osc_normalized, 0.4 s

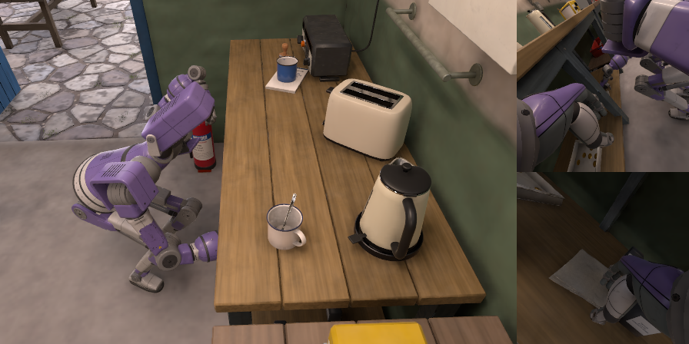R 570 64 263, 5 3 -100, 82 57 6, 52, tips 15 14 124, 21 80 125, 4 80 125, -13 81 122. L 167 434 685, -1 0 -100, -70 71 0, 36, tips 15 -21 124, 21 -72 125, 4 -72 125, -12 -72 122. Camera 905 -933 1691, -25 71 -66, 95 32 -2

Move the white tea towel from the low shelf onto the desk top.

[0.058, 0.064, -0.040, 0.000, 0.000, 0.000, -0.08, 0.000, 0.000, 0.000, 0.000, 0.000, 0.000, 0.000, 0.000, 0.000, 0.000, 0.000, 0.000, 0.000, 0.000, 0.000, 0.000, 0.000, 0.000, 0.25, 0.000, 0.000, 0.000, 0.000, 0.000, 0.000, 0.000, 0.000, 0.000, 0.000, 0.000, 0.000]
